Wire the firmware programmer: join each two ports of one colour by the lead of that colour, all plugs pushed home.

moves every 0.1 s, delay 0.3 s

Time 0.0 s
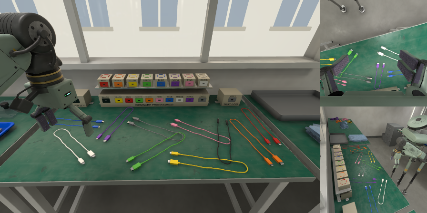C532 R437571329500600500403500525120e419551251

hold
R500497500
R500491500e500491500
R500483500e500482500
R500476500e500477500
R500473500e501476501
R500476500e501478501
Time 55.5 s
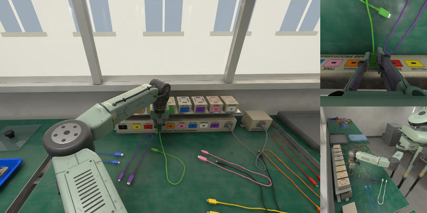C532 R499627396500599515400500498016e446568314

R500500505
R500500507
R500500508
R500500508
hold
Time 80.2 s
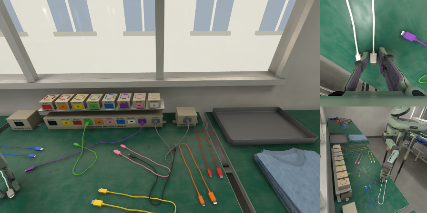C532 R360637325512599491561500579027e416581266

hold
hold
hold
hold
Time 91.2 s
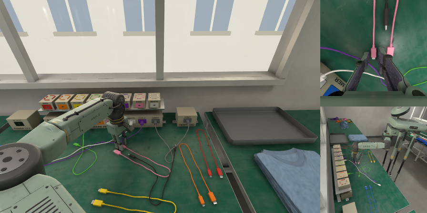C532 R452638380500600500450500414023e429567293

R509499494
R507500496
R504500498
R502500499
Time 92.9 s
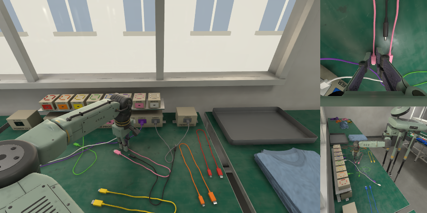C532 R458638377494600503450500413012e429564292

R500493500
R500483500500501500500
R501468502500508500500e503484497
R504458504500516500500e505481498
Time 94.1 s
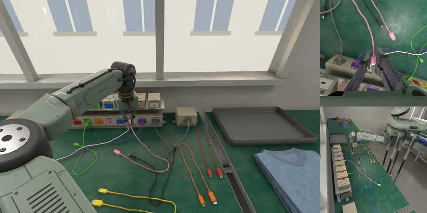C532 R468604387499600506403500475012e437554299

R505503531501505500500e523508524
R501507525e518507518
R499508517501500501500
R499505510
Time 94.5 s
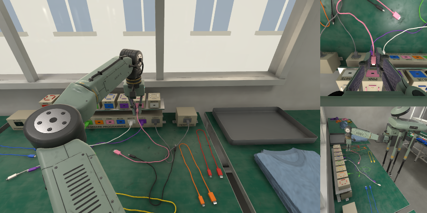C532 R473599399500600506400500497012e447554309

R499502505
hold
hold
hold
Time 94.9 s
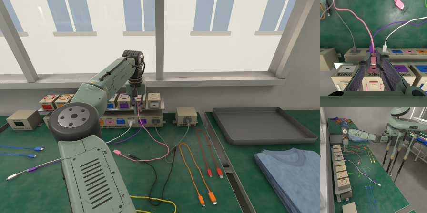C532 R473602406500600507400500497012e453557315

hold
R500500503
R499500507500500499500
R499501507
R500500506
R500500505
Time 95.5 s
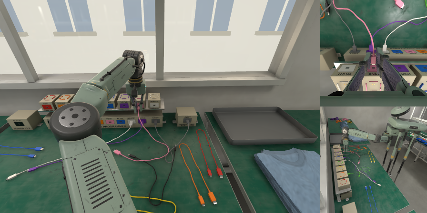C532 R473602407500600507400500497012e454557316

R500500505
R500500506
R500500507
hold
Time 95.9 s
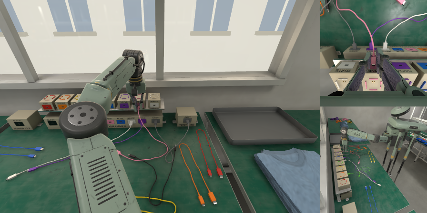C532 R473602409500600507400501497012e456558318

hold
hold
hold
R500501505
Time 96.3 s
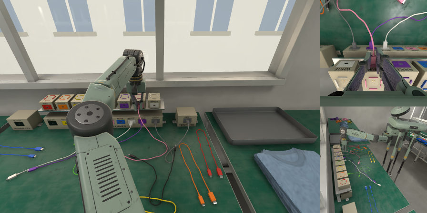C532 R473602411500600506400501497012e459559320

R500500507
R500501507
hold
hold
R500501503
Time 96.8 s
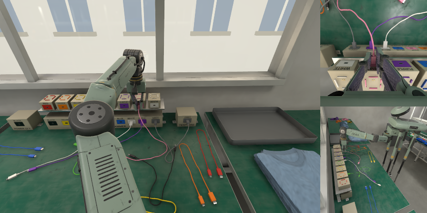C532 R473602411500600505400501497012e460559321

R500501499
hold
R500500499
R500500499
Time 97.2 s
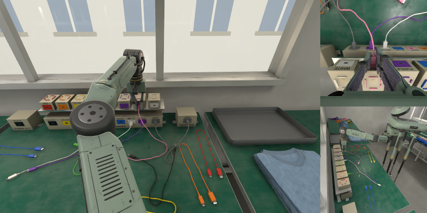C532 R473602411500600506400500497012e460559320

hold
R500500499500500500510
hold
hold
hold
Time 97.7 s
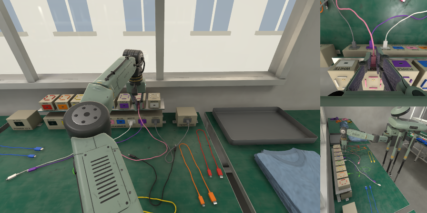C532 R473602411500600507400500497012e458559319

hold
hold
R500492496
R498484489500499500518
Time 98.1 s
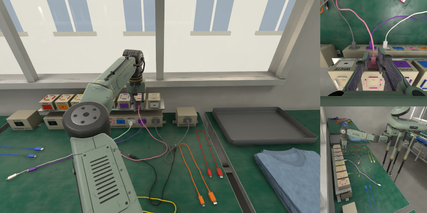C532 R472602411500600507400500497022e458558319

R490481473500494500500e476484477
R482485458501488500500e461482462
R476497450501478500500e456484452
R475508449502469500500e458492451
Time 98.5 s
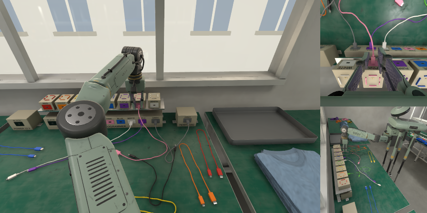C532 R472598407500600508400500495024e456557317

R476518451502463501500e461506455
R479526456502461501500
R483536464502462501500
R487542471501466501500
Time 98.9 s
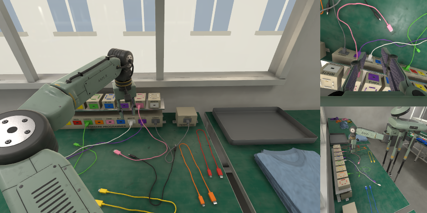C532 R462598386496599510409500459040e438550298

R490543478500473501500e489508484
R493537485500483501500e494506492
R496527490500491501500
R498517494500496500500
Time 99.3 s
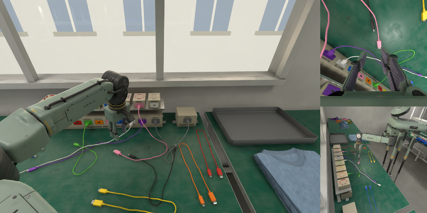C532 R455616371488599509445501416040e426555282

R499507497
hold
hold
hold
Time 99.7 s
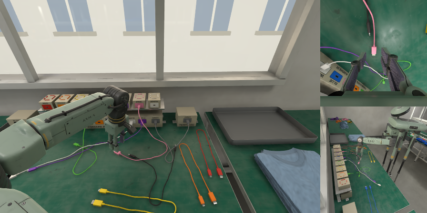C532 R453624367487599508453500412040e425558281

hold
R499508501500501500487
R498517501
R497523501500502500500
R498523501
R499520501e499507502
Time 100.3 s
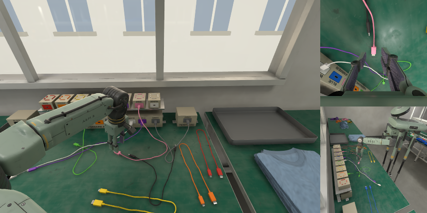C532 R453626368487599508452500412040e424560281

R500515500
R500508500
R500504500
hold
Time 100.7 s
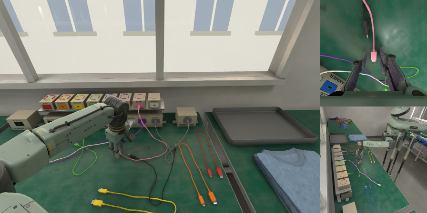C532 R452636368487599508451500413027e423564281

R500501500500501500473
hold
hold
hold
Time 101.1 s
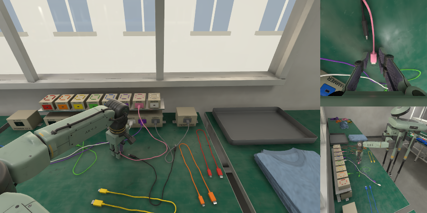C532 R452637368487599508451500413027e423564282

hold
hold
hold
hold
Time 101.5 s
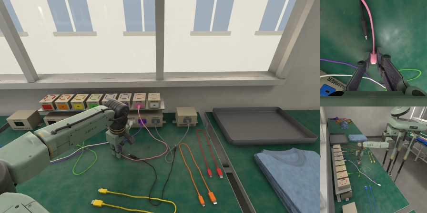C532 R452637368487599508450500413017e423564282

hold
hold
R500493500
R500483501
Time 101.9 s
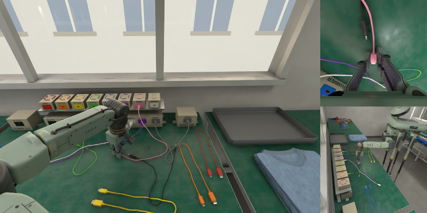C532 R452637368487599508450500413016e423564282

R497469502500505500500
R494458505500511501500e503482495
R489452509500519500500e504482496
R485452512499526500500e503487497
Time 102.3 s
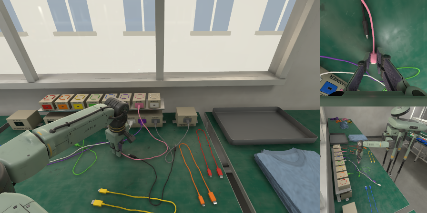C532 R452632368487599508449500414016e423562281

R481455517500530500500e503493502
R477463521500533500500e504497507
R474490524500533500500e502510512
R471516527500532501500e501521516
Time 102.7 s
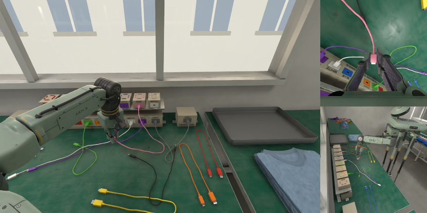C532 R447611373490599512425500434016e425556280

R475534529500529501500e502528519
R482538528500523501500e505527521
R488535529501516501500e508523523
R493528529501508501500e512517525
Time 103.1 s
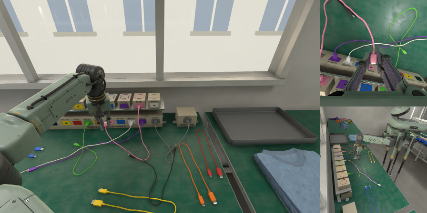C532 R437608382496599514404501472016e426560285

R496521526e514511525
R499516522
R500510515
R500506509
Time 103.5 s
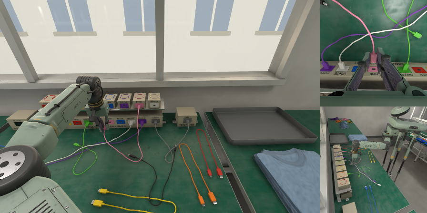C532 R431622394500599515400501496016e430570295

R499503504
hold
hold
hold
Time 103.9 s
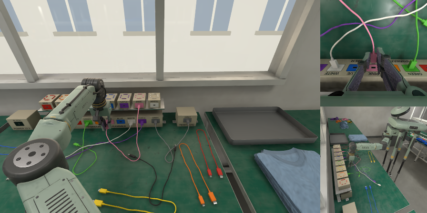C532 R430627401499599515400500497016e434573302

hold
R501500504500501500500
R501500508
R500500509
R499500507
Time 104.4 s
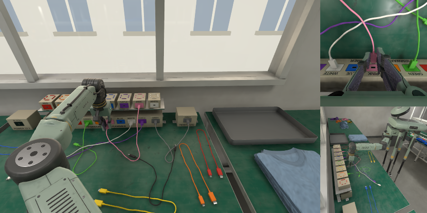C532 R430627402499599515400500497016e434573302

R500499506
R500499505
R500500506
R500500506
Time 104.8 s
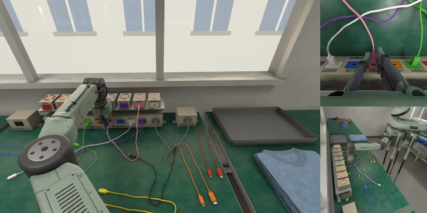C532 R430627405500599515400500497016e438573306

hold
hold
R500501506
R500501508
